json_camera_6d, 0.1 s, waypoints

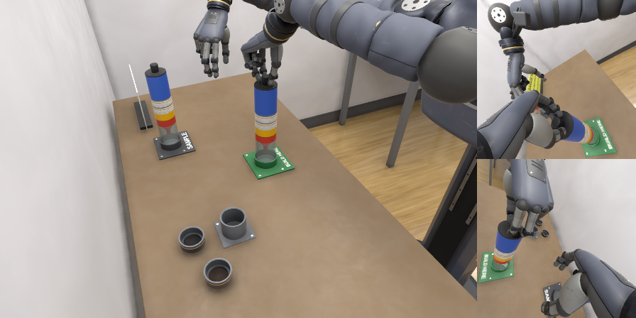R -52 -252 902, 5 78 63, -36 60 -71, 71, tips 15 3 124, 24 90 126, 6 89 125, -10 40 66, -22 39 60. L 68 -197 814, 6 78 63, 56 50 -66, 19, tips 16 -30 125, 24 -64 125, 6 -64 125, -10 -43 56, -22 -42 51. Camera 630, -5 -78 -63
{"right": {"position": [-0.052, -0.252, 0.902], "rotation": [0.930, 0.190, -0.314, -0.363, 0.602, -0.711], "gripper": 0.071, "thumb": [0.015, 0.003, 0.124], "index": [0.024, 0.090, 0.126], "middle": [0.006, 0.089, 0.125], "ring": [-0.010, 0.040, 0.066], "little": [-0.022, 0.039, 0.060]}, "left": {"position": [0.068, -0.197, 0.814], "rotation": [0.830, -0.386, 0.403, 0.555, 0.500, -0.665], "gripper": 0.019, "thumb": [0.016, -0.030, 0.125], "index": [0.024, -0.064, 0.125], "middle": [0.006, -0.064, 0.125], "ring": [-0.010, -0.043, 0.056], "little": [-0.022, -0.042, 0.051]}}

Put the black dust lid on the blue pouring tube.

{"right": {"position": [-0.052, -0.252, 0.902], "rotation": [0.930, 0.190, -0.314, -0.363, 0.602, -0.711], "gripper": 0.072, "thumb": [0.015, 0.003, 0.124], "index": [0.024, 0.090, 0.126], "middle": [0.006, 0.090, 0.125], "ring": [-0.010, 0.040, 0.066], "little": [-0.021, 0.039, 0.060]}, "left": {"position": [0.067, -0.207, 0.804], "rotation": [0.828, -0.387, 0.405, 0.557, 0.499, -0.664], "gripper": 0.049, "thumb": [0.015, -0.014, 0.124], "index": [0.024, -0.080, 0.125], "middle": [0.006, -0.080, 0.125], "ring": [-0.010, -0.041, 0.060], "little": [-0.022, -0.040, 0.055]}}
